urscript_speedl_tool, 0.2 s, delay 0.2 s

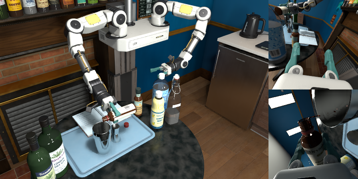R -78 654 778, 56 36 -74, -22 93 29, 44. L 132 665 1195, -87 13 -47, -47 1 88, 67. Camera 840, 0 55 84, 100 -1 0

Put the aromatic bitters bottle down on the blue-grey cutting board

speedl(in_tool([-0.002, 0.029, -0.001, 0.00, -0.02, -0.55]), a=5) # right
rq_move(134) # right
speedl(in_tool([0.000, 0.000, 0.000, 0.00, 0.00, 0.00]), a=5) # left
rq_move(16) # left
